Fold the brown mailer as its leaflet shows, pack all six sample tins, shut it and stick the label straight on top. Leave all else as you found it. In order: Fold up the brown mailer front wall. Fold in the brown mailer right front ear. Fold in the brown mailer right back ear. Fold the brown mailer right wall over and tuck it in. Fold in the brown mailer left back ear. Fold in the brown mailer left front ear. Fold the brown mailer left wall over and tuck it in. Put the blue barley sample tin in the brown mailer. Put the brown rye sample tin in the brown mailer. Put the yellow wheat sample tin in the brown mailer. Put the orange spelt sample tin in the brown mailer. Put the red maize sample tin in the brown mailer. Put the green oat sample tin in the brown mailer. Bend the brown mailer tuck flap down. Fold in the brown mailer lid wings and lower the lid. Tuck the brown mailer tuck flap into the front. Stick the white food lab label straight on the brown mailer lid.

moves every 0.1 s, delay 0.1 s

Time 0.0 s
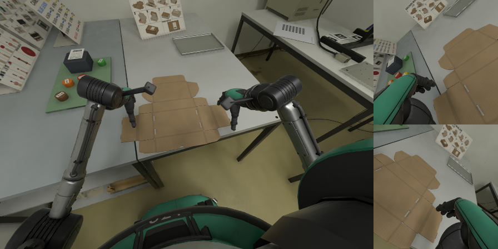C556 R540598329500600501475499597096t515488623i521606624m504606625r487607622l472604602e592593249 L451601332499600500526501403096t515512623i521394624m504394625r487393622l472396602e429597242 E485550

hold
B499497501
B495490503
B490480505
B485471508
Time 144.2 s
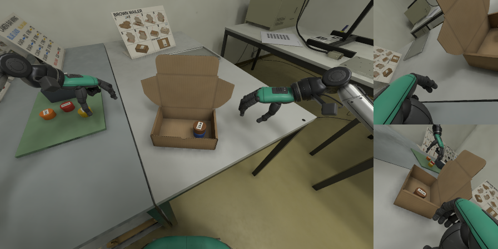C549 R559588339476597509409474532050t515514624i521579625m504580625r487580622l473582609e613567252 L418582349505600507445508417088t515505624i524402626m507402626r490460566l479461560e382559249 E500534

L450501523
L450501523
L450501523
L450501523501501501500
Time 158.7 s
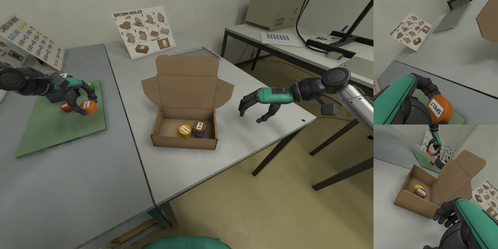C548 R559588340476597509409474532050t515514624i521579625m504580625r487580622l473582609e613567252 L413581345501600508489508401045t515486624i524426625m506426626r490457556l478458551e377553240 E500534

L554499487500510500500i499507499
L555499488499509499500t501485498
L555500490499509499500
L555500492500509499500
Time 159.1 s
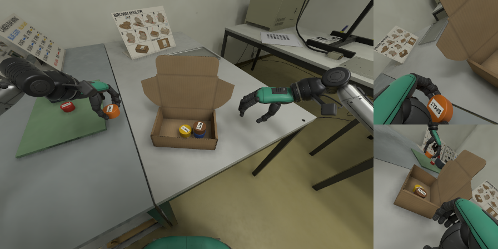C548 R559588339476597509409474532050t515514624i521579625m504580625r487580622l473582609e613567252 L436582340502600508476508403045t515486624i524426625m506426626r490457556l478458551e380559245 E500534

L555501495500509500500t500486498i499506499
L555501497500508500500
L556501500500508500500
L556502502500509499500
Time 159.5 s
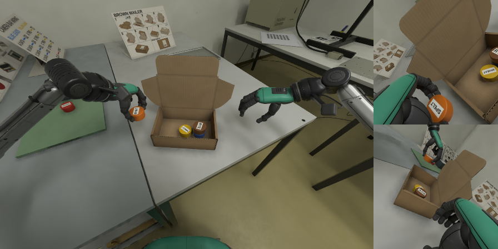C548 R559588339476597509409474532050t515514624i521579625m504580625r487580622l473582609e613567252 L459582338503600507465508407045t515486624i524426625m506426626r490457556l478458551e389567256 E500534

L555502503500509499500
L555502504501508500500
L555502504501508500500
L550509504500507500500
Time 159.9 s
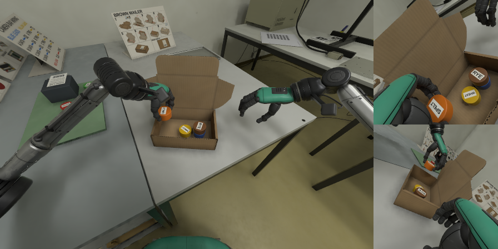C548 R559588339476597509409474532050t515514624i521579625m504580625r487580622l473582609e613567252 L482583340504600507453508412045t515486624i524426625m506426626r490457556l478458551e404572269 E500534

L541520503500506499500
L527531502e514510502
L512540501
L502538500501500500500
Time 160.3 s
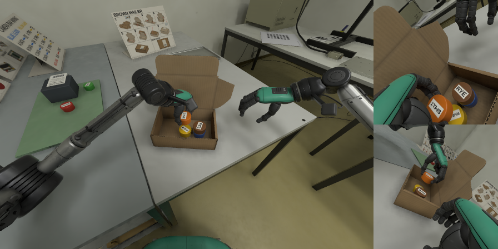C549 R559588339476597509409474532050t515514624i521579625m504580625r487580622l473582609e613567252 L497593341504600506447508415045t515486624i524426625m506426626r490457556l478458551e415575274 E500534

L499528499
L498516499
hold
hold
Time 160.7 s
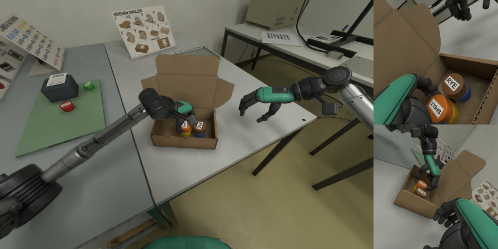C549 R559588339476597509409474532050t515514624i521579625m504580625r487580622l473582609e613567252 L497603341504600507447508415045t515486624i524426625m506426626r490457556l478458551e415579271 E500534

L500499500
hold
L500500500t500493500i500503500m500504499
Lt501500500i500501500m500501500
Lt500501500i500499500m500499500
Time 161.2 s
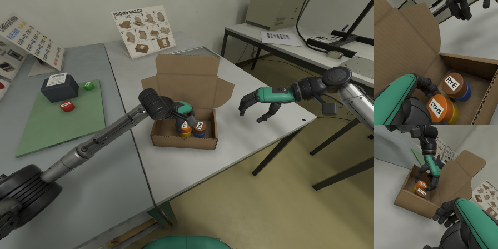C549 R559588339476597509409474532050t515514624i521579625m504580625r487580622l473582609e613567252 L497603341504600507447508415045t515486624i524426625m506426626r490457556l478458551e415579270 E500534

Lt500501500i500498500m500498500
Lt500501500i500497500m500497500
L500500500t500502500i500497500m500497500
L500488500t500507500i500491500m500490500r500501502l501502502
L500466500t500512500i500486500m500486500r500503504l500501503
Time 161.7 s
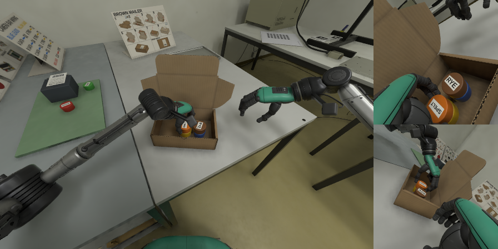C549 R559588339476597509409474532050t515514624i521579625m504580625r487580622l473582609e613567252 L497603341504600507447508415051t515489625i524423625m506423626r490457556l478458551e415579270 E500534

L492453499500499500500t500516500i500482500m500482500r500502506l501502505
L478455498500497500500i499486500m500486500r500501504l500501503
L463468497499494500500t500505500l501502504
L452482496499492500500r500500502
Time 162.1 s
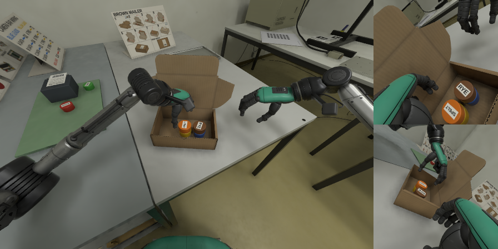C549 R559588339476597509409474532050t515514624i521579625m504580625r487580622l473582609e613567252 L493588341504600508449509415085t515504625i524404626m506404626r490460562l478460556e413574273 E500534

L446494495499491500500r500500502l501501503e463491477
L444497495500491500500r500500502
L444497496500490500500r500500502
L445497498499490501500r500500502
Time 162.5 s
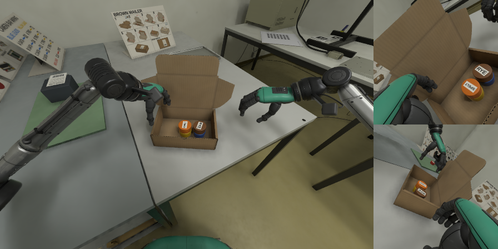C549 R559588339476597509409474532050t515514624i521579625m504580625r487580622l473582609e613567252 L472583339504600508460509409088t515505625i523402626m506401626r490460564l479462559e398570265 E500534

L445498502499491501500
L445498505500491500500
L445499508500491500500
L446499512500490500500
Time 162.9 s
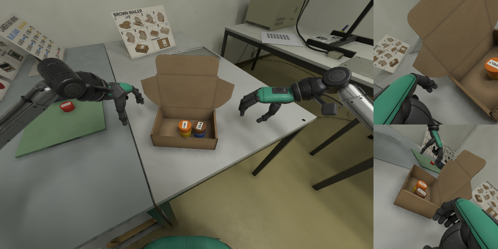C549 R559588339476597509409474532050t515514624i521579625m504580625r487580622l473582609e613567252 L449582339503600508473509404088t515505625i523402626m506401626r490460566l479461559e386565253 E500534

L447500516499490500500
L448501519500491501500
L449501521500491501500
L449501522500491501500
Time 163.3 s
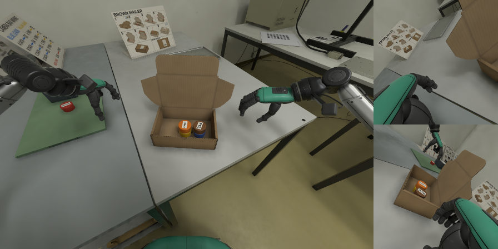C549 R559588339476597509409474532050t515514624i521579625m504580625r487580622l473582609e613567252 L426582345502600508486508401088t515505625i523402626m506401626r490460566l479461559e381560247 E500534

L449501522500491500500
L449501521500491500500
L449501522501491501500e501496507
L449501522501491501500
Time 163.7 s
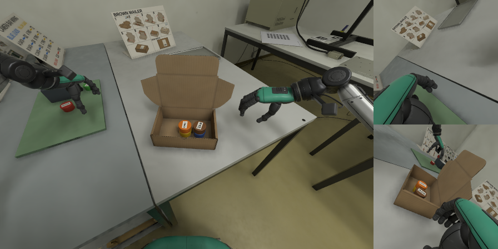C549 R559588339476597509409474532050t515514624i521579625m504580625r487580622l473582609e613567252 L405582354501600507499507400088t515505625i523402626m506401626r490460566l479461559e381559248 E500534

L449501521500491501500
L450500522500491501500
L450501522501491501500
L449501522501491501500
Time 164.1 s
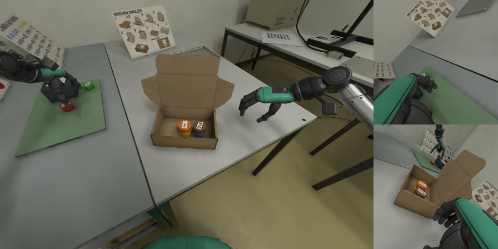C549 R559588339476597509409474532050t515514624i521579625m504580625r487580622l473582609e613567252 L383582363500600507512507401088t515505625i523402626m506401626r490460566l479461559e383557254 E500534

L449501522501491501500
L449500522501490501500
L461500517501492502500
L481500509
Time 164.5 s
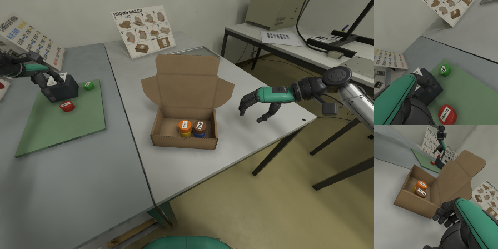C549 R559588339476597509409474532050t515514624i521579625m504580625r487580622l473582609e613567252 L361583372499600508525508403088t515505625i523402626m506401626r490460566l479461559e390554266 E500534

hold
L501499501500500501500
L501499500
hold
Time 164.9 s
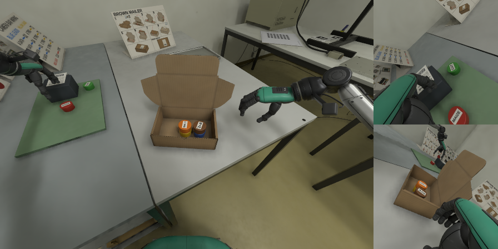C549 R559588339476597509409474532050t515514624i521579625m504580625r487580622l473582609e613567252 L356583374498600508528508404088t515505625i523402626m506401626r490460566l479461559e392551270 E500534

L500511500t500495500i500505500m500504500
L500530500t500490500i500510500m500510500
L500544500t500490500i500511500m500511500
L500546500t499490500i500510500m500511500
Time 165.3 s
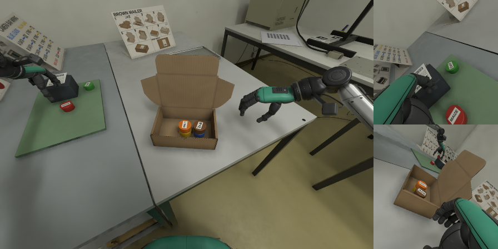C549 R559588339476597509409474532050t515514624i521579625m504580625r487580622l473582609e613567252 L356589375498600508528508404079t516500625i523407626m506405626r490460566l479461559e392553269 E500534

L500538499t499490500i500510500m500512500
L500527499t500490500i500511500m500512500
L500516500t500491499i500509499m500506499
L500509500t500498499m500505499
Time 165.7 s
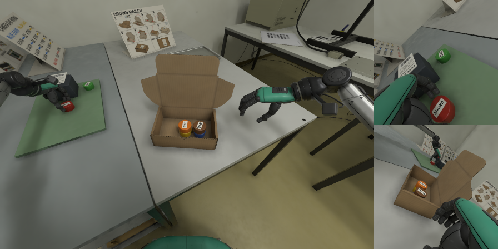C549 R559588339476597509409474532050t515514624i521579625m504580625r487580622l473582609e613567252 L356605374498600508528508404052t515488625i523420626m506420626r490460566l479461559e395558269 E500534

L500504500t500502500i500501500
Lt501485498i500508499m500510498r500500499l500499499
Lt503467492i499516497m499516495r500500497l501499498
Lt504456485i498522495m499521493l501500497
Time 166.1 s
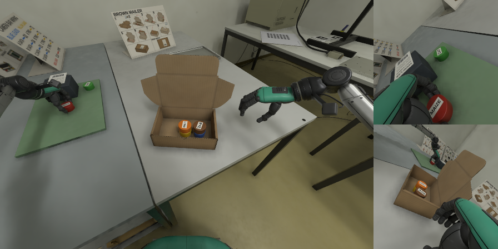C549 R559588339476597509409474532050t515514624i521579625m504580625r487580622l473582609e613567252 L356607375498600508528508404047t515486624i523424625m506424625r490460566l479461559e396559270 E500534

Lt504461488i498518496m499518494r500500497l501500497
Lt503465490i498519496m500519495r500500497
L500487500t502472493i498516497m500516496l500500498
L500466500t501480496i499512498m500512497r500500497l500500498
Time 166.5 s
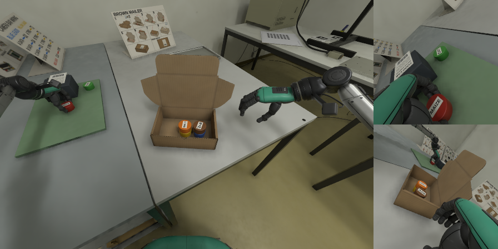C549 R559588339476597509409474532050t515514624i521579625m504580625r487580622l473582609e613567252 L356607375498600508528508404043t515483624i524425625m506425625r490460562l479461556e396559270 E500534

L501450499t500485498i499509499m500509498l500499498
L502444499t500489498i499506499m500507498r500499497l500499498e491482498
L511452495500502500500t500492499i499505499m501505499r500499497l500499498e489487492
L527466489500505499500t500493499i499503499m501503499r500499498
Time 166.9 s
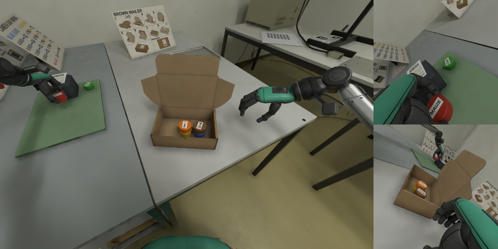C549 R559588339476597509409474532050t515514624i521579625m504580625r487580622l473582609e613567252 L357590374497600508528508404045t515485624i524426625m506426625r490460559l479460553e392554269 E500534

L541483482500508499500r500499499l500499499
L547494479500509499500t501487499i499505500m500506499r500498500
L550499478499510499500t501481497i499508499m500509498
L551500478499510499500t502476496i499511498m499511497r499499499
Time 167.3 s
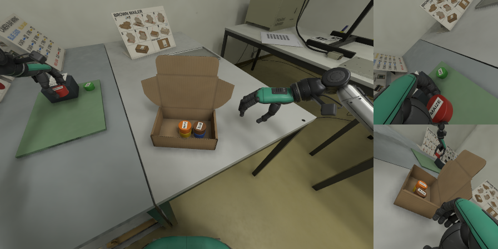C548 R559588339476597509409474532050t515514624i521579625m504580625r487580622l473582609e613567252 L371581368498600509519509402045t515486624i523425625m507425625r490458557l478459552e386556259 E500534

L551500478499510499500t501478496
L550500478499510499500t501482497i499509498m500509497l500499499
L550500479500510499500t501484498i499508499m500508498e493499486
L550500479500509499500t501485498i499507499e494498488
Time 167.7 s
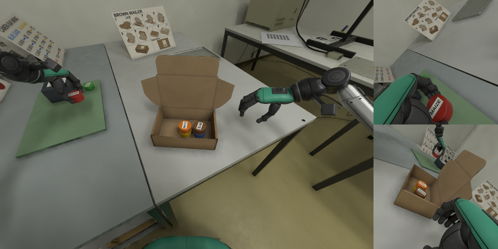C548 R559588339476597509409474532050t515514624i521579625m504580625r487580622l473582609e613567252 L393581359499600508505508400044t515485624i524426625m506426625r490457557l478459551e382558251 E500534

L551501478499509499500
L551500478499510499500t501486498m500507499
L550500478499510499500i499507499
L550500479500510499500t500487498i499506499
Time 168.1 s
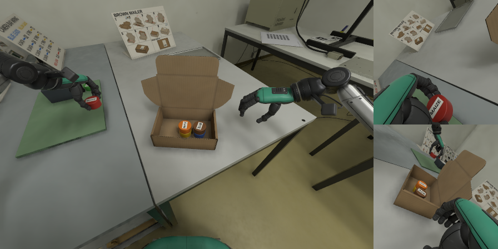C548 R559588339476597509409474532050t515514624i521579625m504580625r487580622l473582609e613567252 L414581351500600508491508401045t515485624i524425625m506426625r490457556l478458551e380558247 E500534

L551501480500510499500m500506498
L551500481500510499500t500488498
L552499484500510500500
L553501488499510500500t501486498
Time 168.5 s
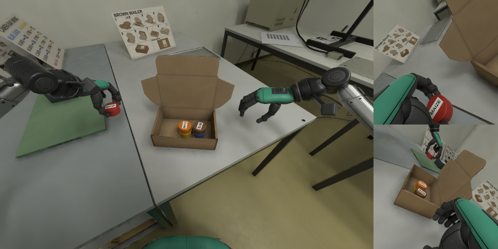C548 R559588339476597509409474532050t515514624i521579625m504580625r487580622l473582609e613567252 L435582342502600508477509403045t515486624i523425625m506425625r490457556l478458551e382561248 E500534

L553501493499511499500t501483498i499507499m500507498
L553502497500511499500t501481497i499508499m500508498
L554502501500511500500
L554503505500511500500t501483498
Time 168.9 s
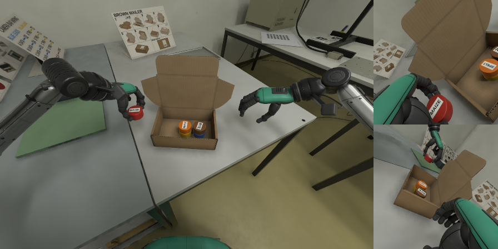C548 R559588339476597509409474532050t515514624i521579625m504580625r487580622l473582609e613567252 L457582339503600507463508407044t515485624i523425625m506425625r490457556l478458551e390567257 E500534

L551507507500510500500t500484498
L546514506500509499500t500485498m501507498
L533524504501507499500t500486498i500507498
L517536502t500487499i500506499e506511496
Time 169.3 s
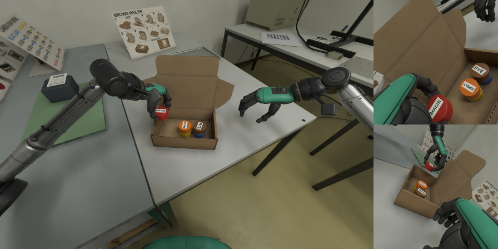C549 R559588339476597509409474532050t515514624i521579625m504580625r487580622l473582609e613567252 L478586341504600506450507414045t515485624i523426626m506426625r490457556l478458551e403572268 E500534

L505543501t501488499m500506499
L500545500t501487498
L499538499t501485498
L499527499t501486498
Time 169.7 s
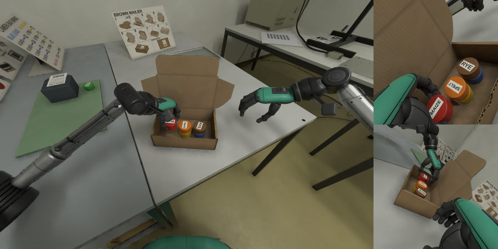C549 R559588339476597509409474532050t515514624i521579625m504580625r487580622l473582609e613567252 L483602342504600507447508415045t515486625i524426625m507425626r490457556l478458551e406577265 E500534

L499514500
L499505500t501488498
hold
hold
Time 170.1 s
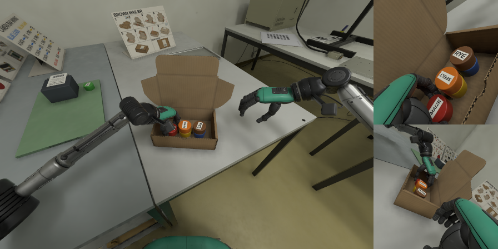C549 R559588339476597509409474532050t515514624i521579625m504580625r487580622l473582609e613567252 L483610342505600507447508415045t515485624i524425625m507425626r490457556l478458551e406579263 E500534

hold
Lt502486498i498507499m500507498
Lt502485498
L500500499
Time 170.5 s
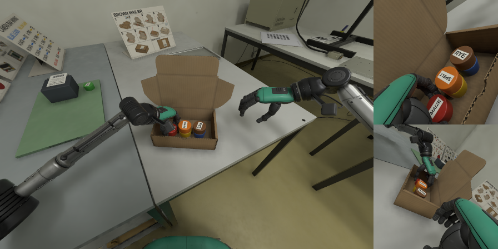C549 R559588339476597509409474532050t515514624i521579625m504580625r487580622l473582609e613567252 L483610342505600507447508415045t515485624i524425625m507425626r490457556l478458551e405579263 E500534

Lt501484498m500507498
Li499508499m500508498
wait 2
R500478500 L500500500t500492499i500504499m500504499
R500456500 Lt500499500i500499500m500500501
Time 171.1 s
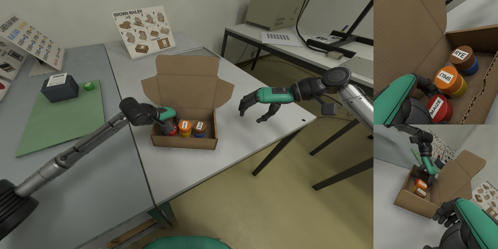C549 R559588339476597509409474532050t515514624i521579625m504580625r487580622l473582609e613567252 L483610342505600507447508415045t516485624i523425626m507425625r490457556l478458551e405580262 E500534

R501444500 Lt500501500m500499500
R501446499 Lt500501500i500498500m500498500
R500446499 Lt500502500i500498500m500498499
R500449499 L500497500t500503500i500497500m500497500
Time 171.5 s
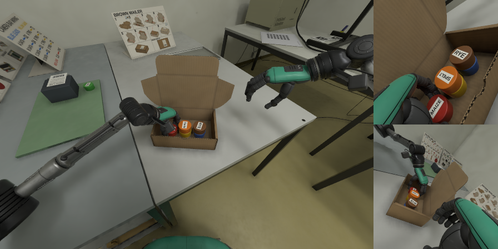C549 R560568339476597509409474532050t515514624i521579625m504580625r487580622l473582609e613561257 L483610342505600507447508415048t516487624i524424626m507424626r490457556l478458551e406580263 E500534

R500467500 L500478500t500508500i500491500m500490500r500500502l500502503
R500488500 L499458500t500512500i500486500m500486500r500502506l500501503
L497447499t500515500i500483500m500482500r500501505l501502506
L493449498499498501500i500487500r500501503l501501503
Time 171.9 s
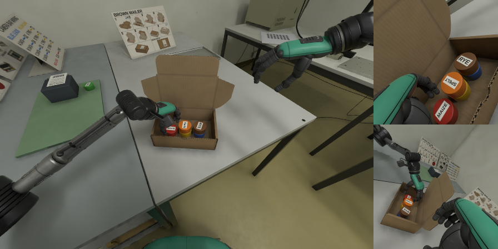C549 R560554339476597509409474532050t515514624i521579625m504580625r487580622l473582609e612557262 L483602342505600507447509415064t516494624i524415626m507415626r490458558l478459553e405577265 E500534

L478459497499493500500r500500502
L463472495499488500500r500500502l500500502
L452484493499485500500t499500500
L449491493499484500500r500500502
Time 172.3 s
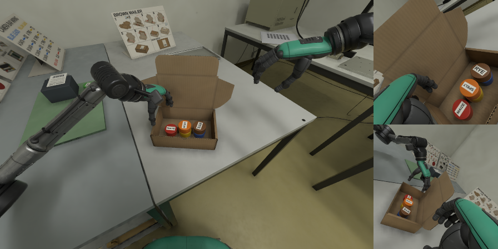C549 R560554339475597509409474532050t515514624i521579625m504580625r487580622l473582609e612557261 L474585341504600507455508411088t516505624i524402626m507402626r490459562l478460556e401572266 E500534

L448494496499484500500r500500502l501500502e471486477
L448492499499484501500
L448489504499484501500
L449486507499484500500r500501501l500501501
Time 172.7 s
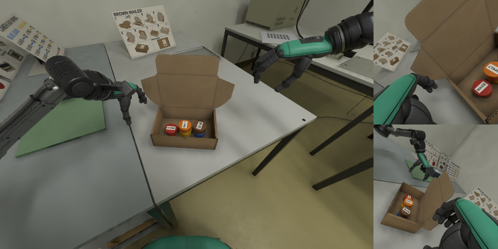C549 R560554339475597509409474532050t515514624i521579625m504580625r487580622l473582609e612557261 L452581339502600507477507403088t515505624i524402626m507402626r490459565l479460559e389566256 E500534

L451485511499485500500
L453483515499486501500
L454481518499486501500
L454480519499486501500
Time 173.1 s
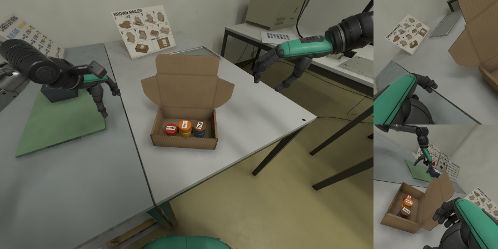C549 R560554339475597509409474532050t515514624i521579625m504580625r487580622l473582609e612557262 L432574343501600506499506400088t515505624i524402626m507402626r490460566l478461560e384561252 E500534

L454480519499486501500
L455480519500486501500
L455480519500486501500
L455480519500486501500
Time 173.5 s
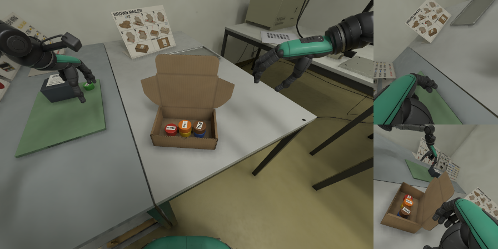C549 R560554339475597509409474532050t515514624i521579625m504580625r487580622l473582609e612557261 L412566351500600505519505402088t515505624i524402626m507402626r490460566l478461560e384557255 E500534

L455480519500486501500
L458482518500487501500
L473489511500492500500
hold
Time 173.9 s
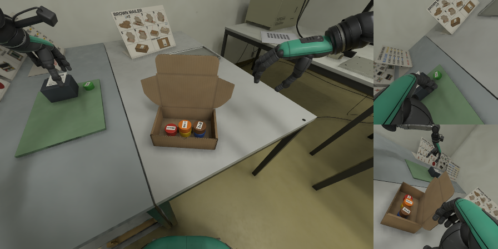C549 R560554339476597509409474532050t515514624i521579625m504580625r487580622l473582609e612557261 L393558358499600504538504408088t515505624i524402626m507402626r490460566l478461560e386553262 E500534

L500499500
hold
L500500500500500501500t501499500i500499500
L500500500t517492502i500493498m500496500r500500501
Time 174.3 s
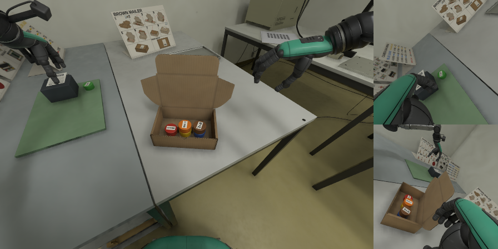C549 R560554339476597509409474532050t515514624i521579625m504580625r487580622l473582609e612557262 L391557359499600504541504409088t515505624i524402626m507402626r490460566l478461560e387552263 E500534

Lt546464495i501481493m499482499r500500517l501500504
Lt558436478i502464479m499467493r497473548l497491530
Lt540417459i503464475m498458484r493422547l487457544
Lt500422454i502476481m498467482r493402518l479424525
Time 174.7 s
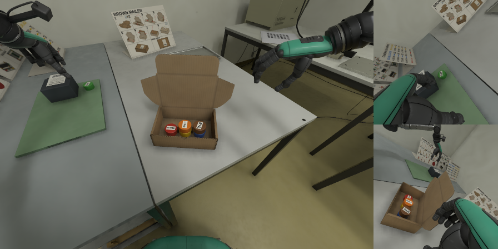C549 R560554339475597509409474532050t515514624i521579625m504580625r487580622l473582609e612557261 L391557359498600504541504409076t558476621i525383619m506385625r490460586l480462568e387552263 E500534

Lm499481487r496423489l481428500
Lt481476485i500495495m499490491r499466482l494457485
Lt490492496m500494494r500490491l500484487
Lt495497500i498506507m500495495r502508507l502495495
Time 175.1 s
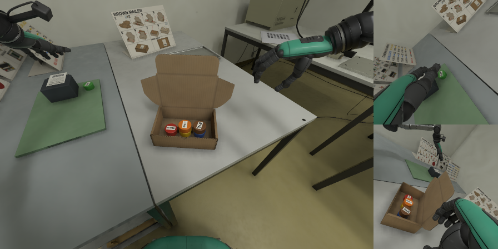C549 R560554339475597509409474532050t515514624i521579625m504580625r487580622l473582609e612557261 L391557359498600504541504409029t561399576i527359599m504351607r483361604l459384592e387552263 E500534

Lr503516512
Li498509509
Li498512510r501509506
Li498512509
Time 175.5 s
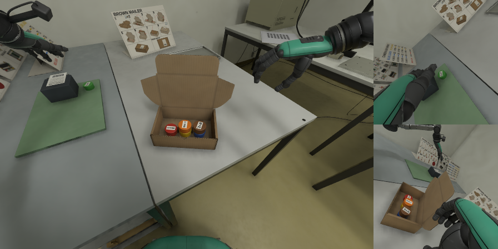C549 R560554339475597509409474532050t515514624i521579625m504580625r487580622l473582609e612557261 L391557359498600504541504409026t556397576i525364606m504346602r485374613l461379587e387552263 E500534

Li499510507
hold
hold
hold
